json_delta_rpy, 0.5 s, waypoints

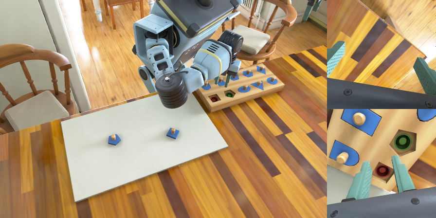R 360 -149 95, 0 0 -100, 95 31 0, 33. L 463 401 245, 0 0 -100, 0 100 0, 110. Base. Camera 748 -935 853, -46 49 -74, 73 68 0

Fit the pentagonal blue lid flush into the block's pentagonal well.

{"right": {"position": {"x": -24.3, "y": -194.4, "z": -0.5}, "rotation": {"roll": -0.1, "pitch": 0.2, "yaw": -10.4}}, "left": {"position": {"x": -0.2, "y": -0.3, "z": -0.2}, "rotation": {"roll": 0.1, "pitch": 0.0, "yaw": 0.0}}, "base": {"forward": -0.2, "left": 0.1, "turn_left": 0.0}}
